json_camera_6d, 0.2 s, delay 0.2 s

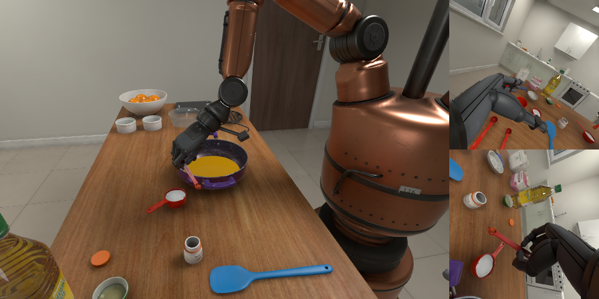R -105 41 611, -35 73 59, -62 29 -73, 4, tips 14 26 91, 16 48 92, 5 37 56, -8 35 50. L 264 183 278, -79 -14 60, 60 -38 70, 81, tips 13 10 103, 18 -89 104, 3 -89 105, -11 -90 102. Camera 501, 2 -87 -49
{"right": {"position": [-0.105, 0.041, 0.611], "rotation": [0.701, 0.622, -0.350, -0.620, 0.288, -0.730], "gripper": 0.004, "thumb": [0.014, 0.026, 0.091], "index": [0.016, 0.048, 0.092], "middle": [0.005, 0.037, 0.056], "ring": [-0.008, 0.035, 0.050]}, "left": {"position": [0.264, 0.183, 0.278], "rotation": [-0.125, -0.914, -0.385, 0.600, -0.379, 0.705], "gripper": 0.081, "thumb": [0.013, 0.010, 0.103], "index": [0.018, -0.089, 0.104], "middle": [0.003, -0.089, 0.105], "ring": [-0.011, -0.090, 0.102]}}

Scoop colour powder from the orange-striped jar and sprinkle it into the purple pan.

{"right": {"position": [-0.098, -0.008, 0.667], "rotation": [0.646, 0.705, -0.294, -0.660, 0.323, -0.678], "gripper": 0.000, "thumb": [0.014, 0.029, 0.089], "index": [0.016, 0.044, 0.090], "middle": [0.005, 0.037, 0.056], "ring": [-0.008, 0.035, 0.050]}, "left": {"position": [0.264, 0.183, 0.278], "rotation": [-0.125, -0.914, -0.385, 0.599, -0.379, 0.705], "gripper": 0.081, "thumb": [0.013, 0.010, 0.103], "index": [0.018, -0.089, 0.104], "middle": [0.003, -0.089, 0.105], "ring": [-0.011, -0.090, 0.102]}}
